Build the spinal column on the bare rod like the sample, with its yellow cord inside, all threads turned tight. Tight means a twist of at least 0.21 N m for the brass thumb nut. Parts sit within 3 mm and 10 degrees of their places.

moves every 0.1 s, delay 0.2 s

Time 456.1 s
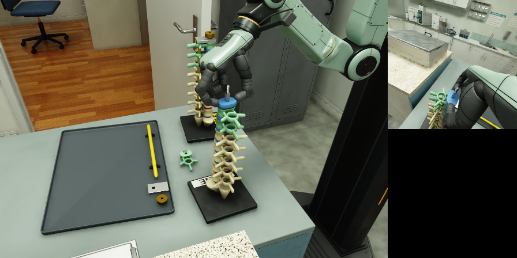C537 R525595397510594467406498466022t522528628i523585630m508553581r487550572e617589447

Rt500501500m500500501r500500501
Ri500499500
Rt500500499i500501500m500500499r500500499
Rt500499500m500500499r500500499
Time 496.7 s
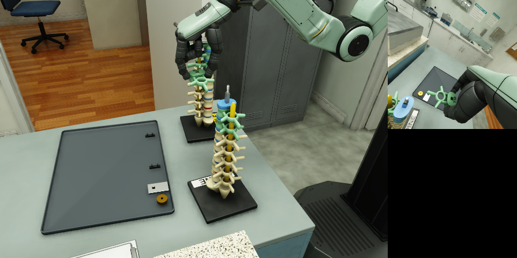C537 R509582417500600495401500489018t519530648i520582650m508553576r487551567e606574447

R519493483
R512500490
R505501496
hold
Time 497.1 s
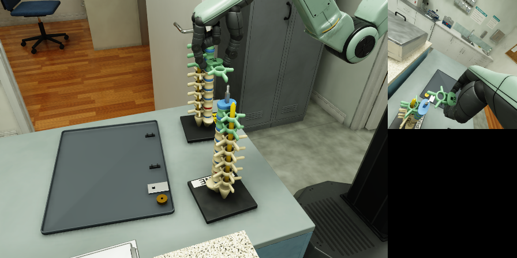C537 R519573407500600495401500488018t519530648i520582650m508553576r487551567e608574441

hold
hold
R503501494500499500500
R507502488
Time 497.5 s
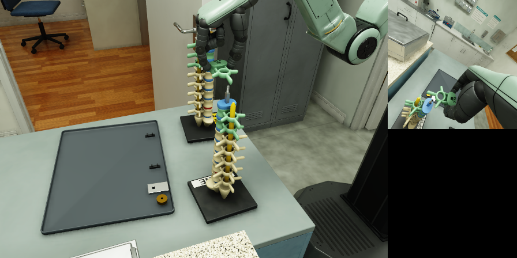C537 R520573407501600495401500488018t519530648i520582650m508553576r487551567e608574441

R509503483
R509503481500499500500
R508502485
R506502489
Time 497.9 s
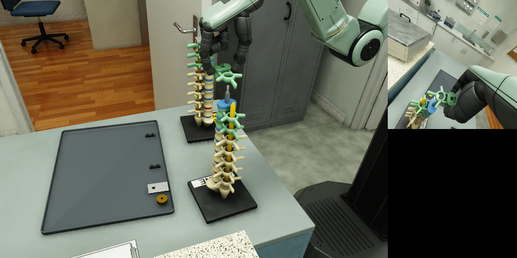C537 R522574402501600495401500487018t519530648i520582650m508553576r487551567e610575439

R503504495
R501507499
R500509500
R500510500
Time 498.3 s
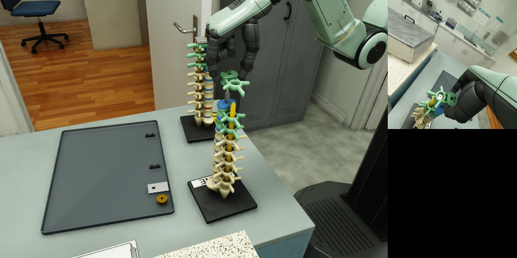C537 R525576397501600495401500487018t519530648i520582650m508553576r487551567e612576437

R500513500
R500515500
R500515500
R500514500
